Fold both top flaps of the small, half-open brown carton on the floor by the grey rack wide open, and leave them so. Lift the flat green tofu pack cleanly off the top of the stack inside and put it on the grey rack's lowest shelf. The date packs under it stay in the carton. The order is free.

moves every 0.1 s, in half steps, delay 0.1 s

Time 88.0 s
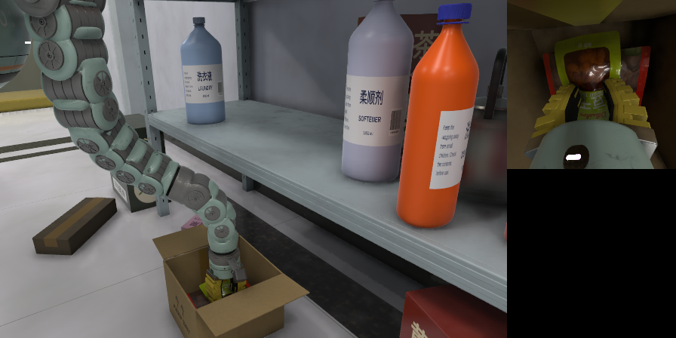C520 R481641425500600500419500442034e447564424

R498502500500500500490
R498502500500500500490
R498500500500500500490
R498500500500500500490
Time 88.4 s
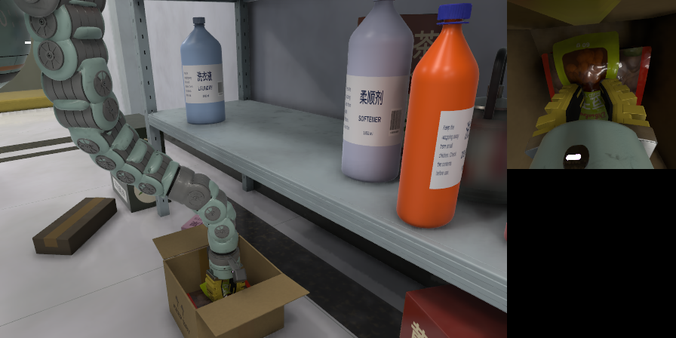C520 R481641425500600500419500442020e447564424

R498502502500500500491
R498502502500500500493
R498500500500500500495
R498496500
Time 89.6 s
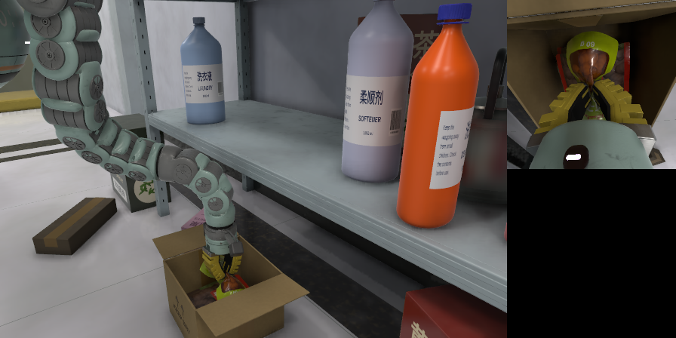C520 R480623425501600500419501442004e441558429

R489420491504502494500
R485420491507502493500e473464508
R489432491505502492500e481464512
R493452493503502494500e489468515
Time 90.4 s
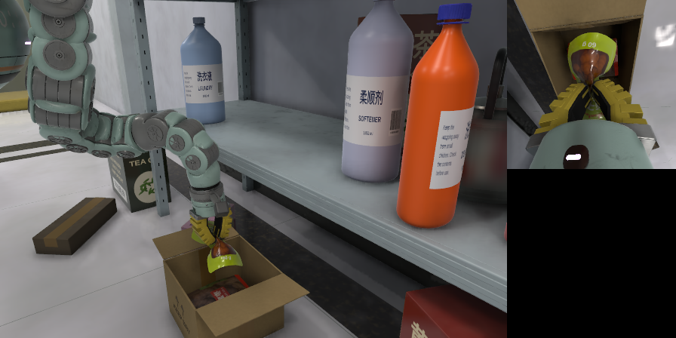C520 R476600422507600505418509444004e433547432

hold
hold
hold
hold
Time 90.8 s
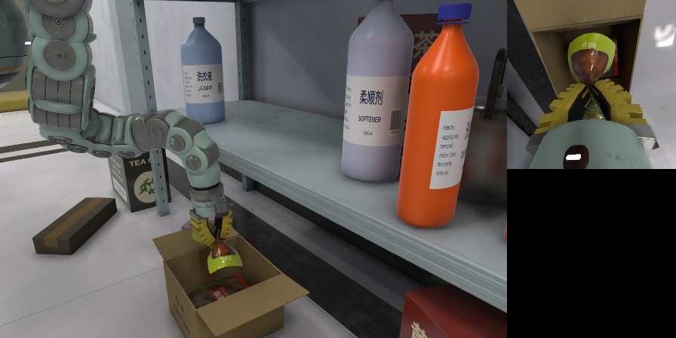C520 R476600422507600505418508444004e434547433

hold
hold
hold
hold
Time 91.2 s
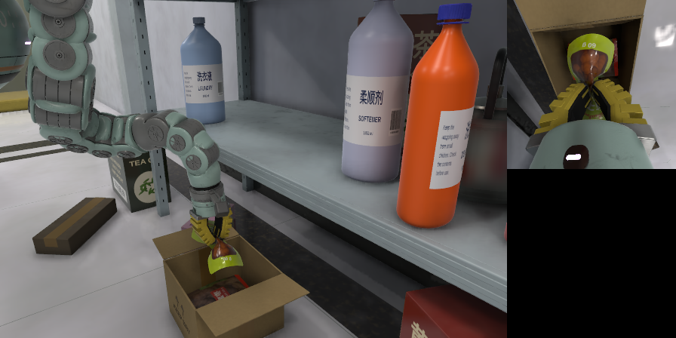C520 R476600422507600504418508444004e434547433

hold
hold
R500496500
R500488500e500486500
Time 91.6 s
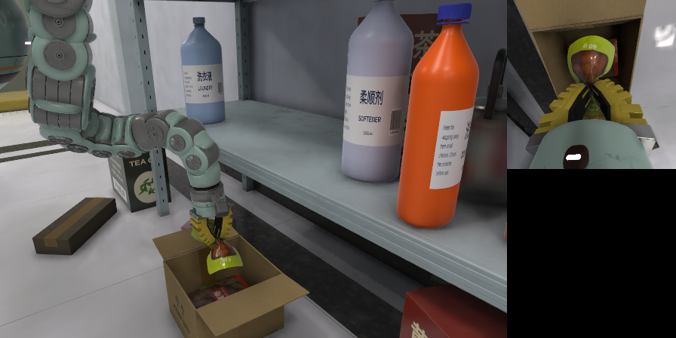C520 R476600422507600505418508444004e434547432

R500476500e500474500
R502466500e502462500
R502458500e500456500
R500448500e500450500
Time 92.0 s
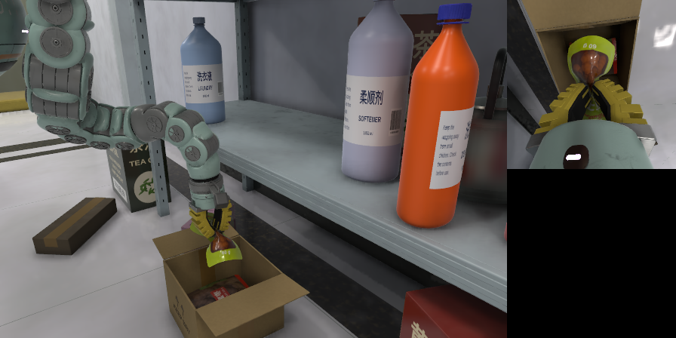C520 R476594422507600504418508444004e434540433

R500440500e500448500
R500442500e500450500
R500450500e500454500
R500456500e500456500
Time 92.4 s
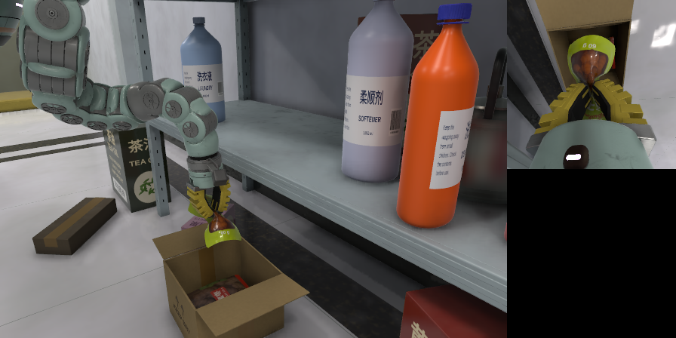C520 R476582422507600505418508444004e434530433

R500456500e502456500
R502456500e502456500
R502456500e502456500
R500454500e500456500
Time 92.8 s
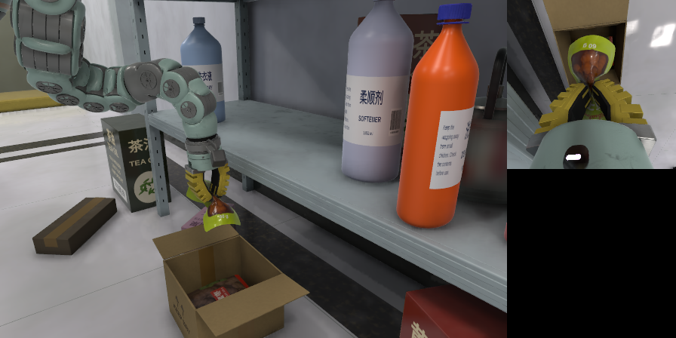C520 R476573422507600505418508444004e434520433

R500456500e500456500
R500458500e500456500
R500456500e502456500
R500456500e500456500
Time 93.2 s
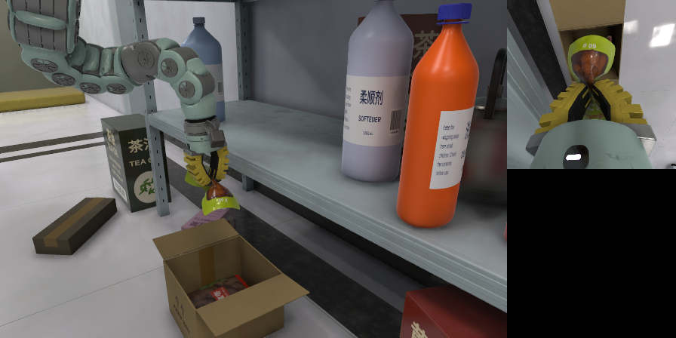C520 R476564422507600505418508444004e434511433

R500456500e500456500
R500456500e500456500
R500456500e502456500
R500456500e502456500
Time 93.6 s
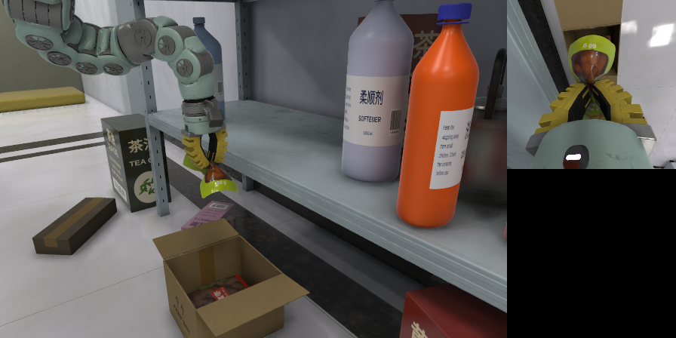C520 R476555422507600505418508444004e434502433

R500458500e502456500
R500458500e500456500
R500464500e500458500
R500474500e502468500
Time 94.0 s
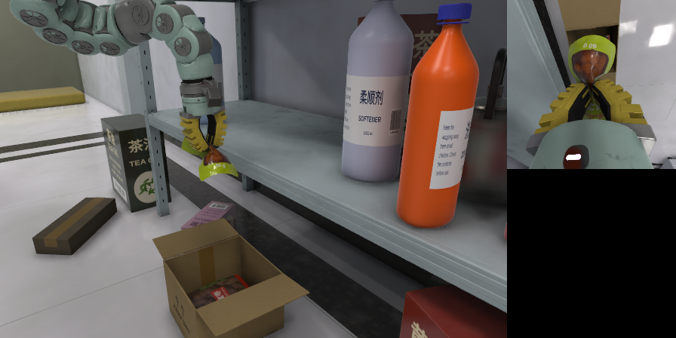C520 R476547422507600504418509444004e434493433

R500486500e502482500
Re500496500
hold
hold
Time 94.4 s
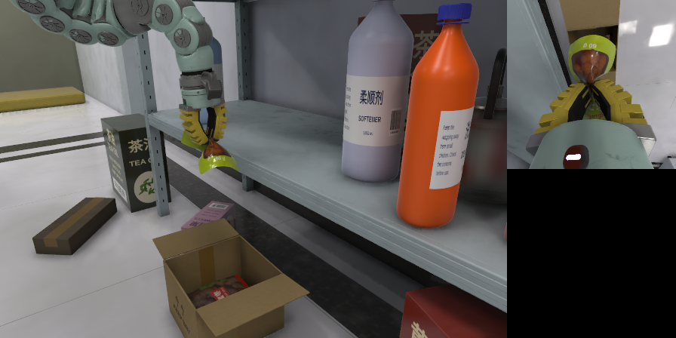C520 R476545422507600505418508444004e434491433

hold
hold
hold
R500500500
hold
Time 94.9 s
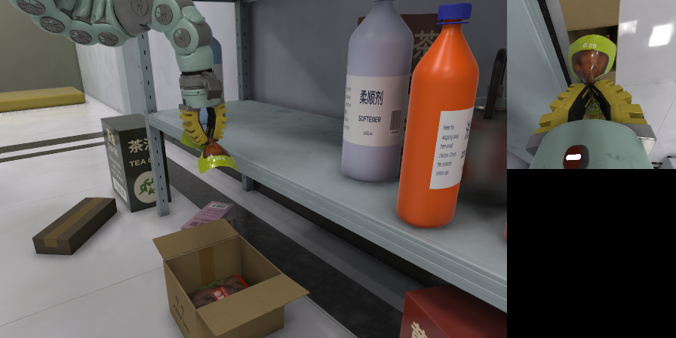C520 R476545422507600504418508444004e434491433

hold
hold
hold
hold
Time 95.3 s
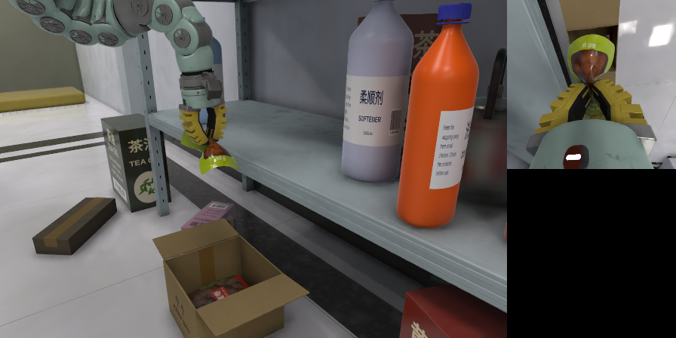C520 R476545422507600504418508444004e434491433

hold
hold
hold
hold
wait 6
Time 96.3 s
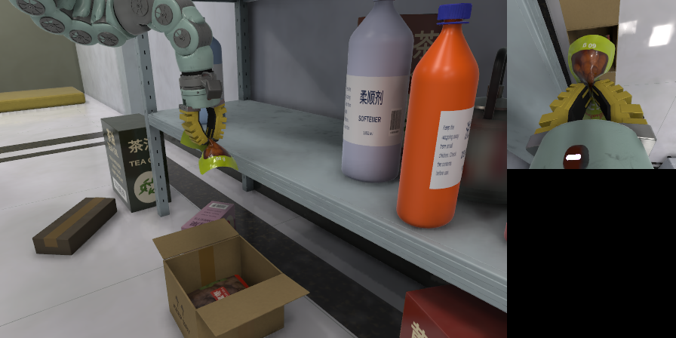C520 R476545422507600504418508444004e434491433

hold
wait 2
R498484502503502494500e490486505
R497470506505502488500e477476506
R509466517507502489500
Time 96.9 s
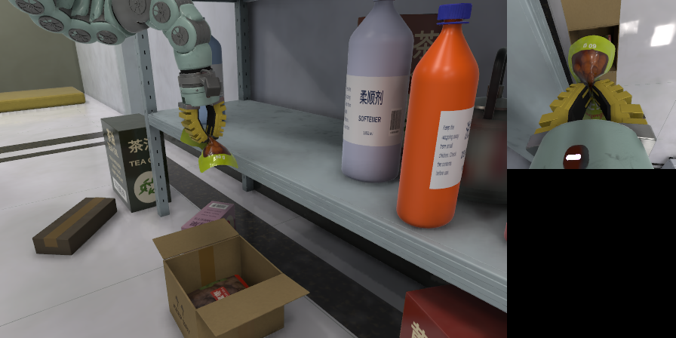C520 R476542423511599506417513445004e432489433

R526474528505500490500
R553484543
R574494554
R585500559
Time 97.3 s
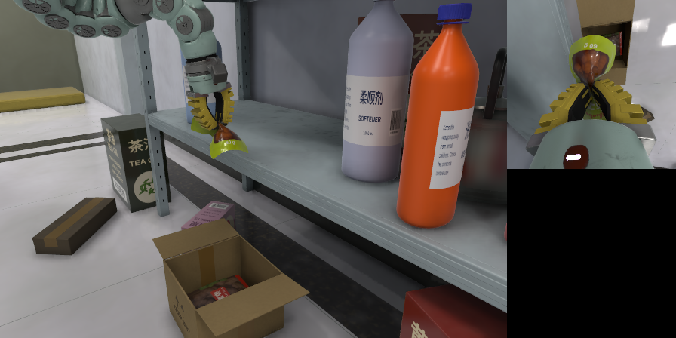C520 R485539431515599508418517445004e438487437

R589502560
R587504560
R581508557
R564514548
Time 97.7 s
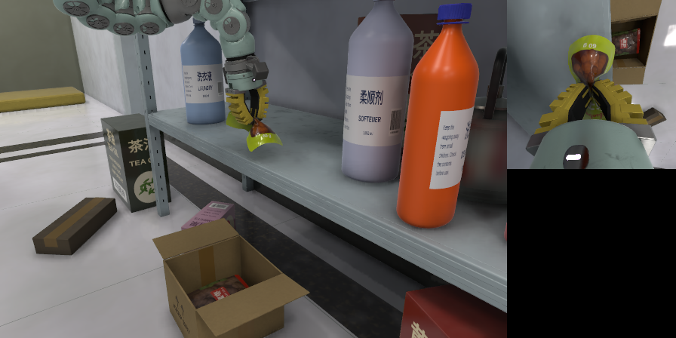C520 R502540443515599508418517445004e454486441

R545524532
R528530520
R517536511
R509536509
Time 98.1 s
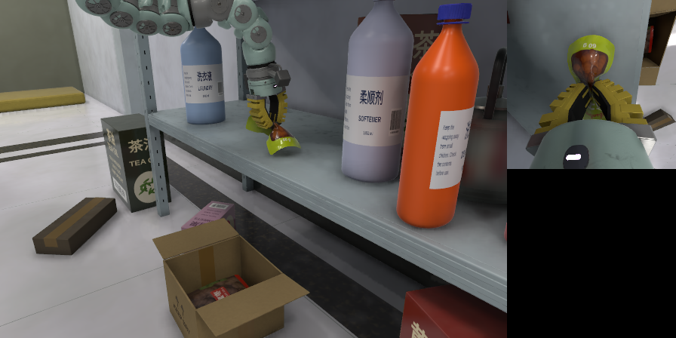C520 R509545448515599508418517445004e460487440

R506532504
R502520502
hold
hold
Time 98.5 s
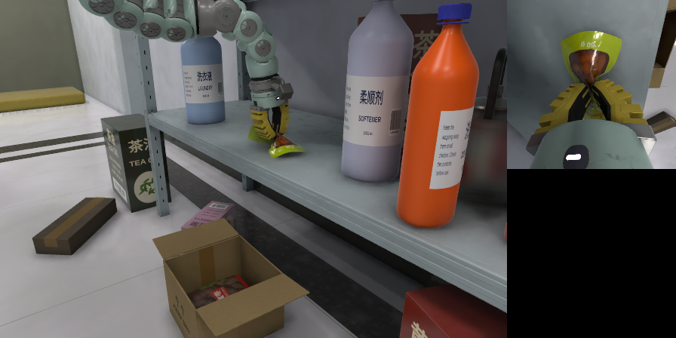C520 R511550449515599508418517445004e463490437

hold
hold
hold
hold
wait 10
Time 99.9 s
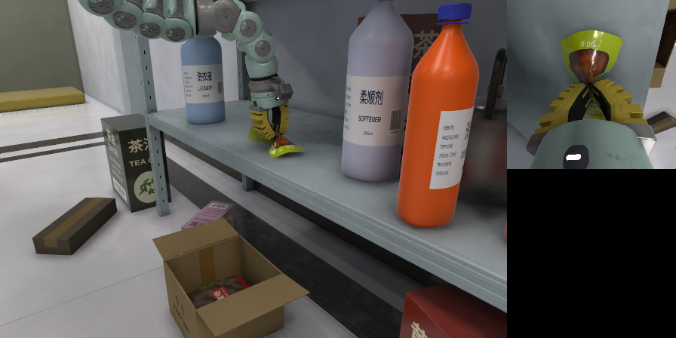C520 R510550449515598508418517445004e463490437

hold
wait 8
R500498500500500500540
R502494500500500500540
R502492500500500500540
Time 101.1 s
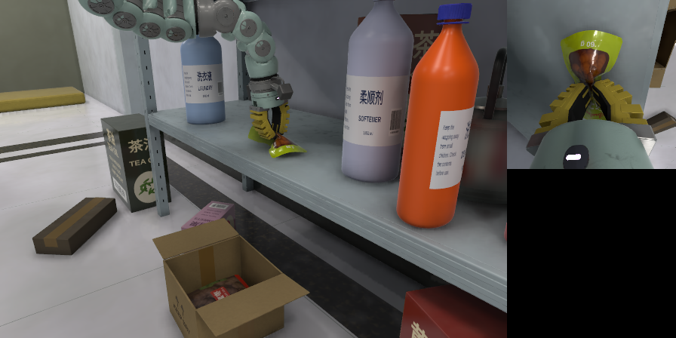C520 R510550449515598508418517446003e463490437

R502492500500500500540
R500492500500500500540
R500490500500500500540
R500488500500500500540
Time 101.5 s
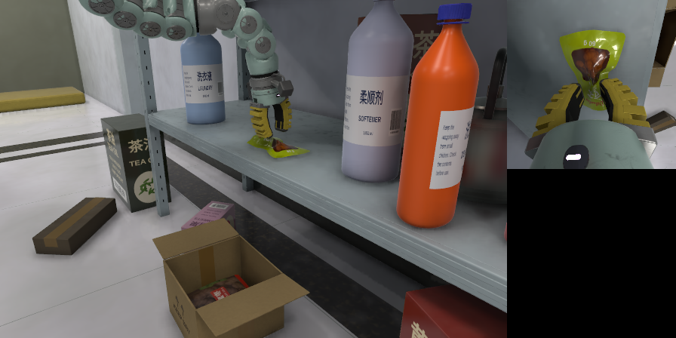C520 R511548449515598509418517445035e463489438

R500482500500500500540
R498472498500500498539
R496462498502500496500
R487452493503500492500
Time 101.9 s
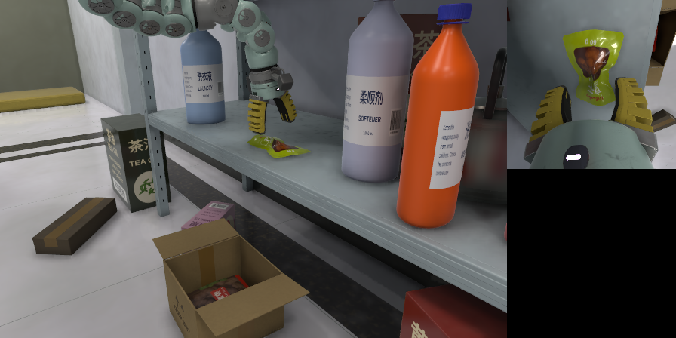C520 R510543449516598509418518446069e461487440

R477444486505500490500
R456452474505500492500e442472517
R443466463503500492500e435476513
R434478454501500494500e432494498
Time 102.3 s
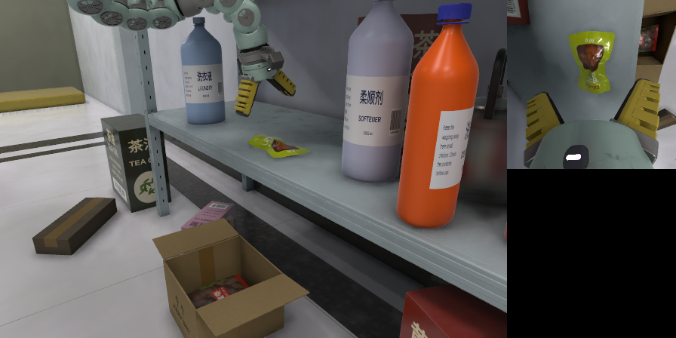C520 R506534446522597512419525446087e453483442

R432484454501500494500e431514482
R445484461503500494500e442518475
R458488472502500496500
R477492484
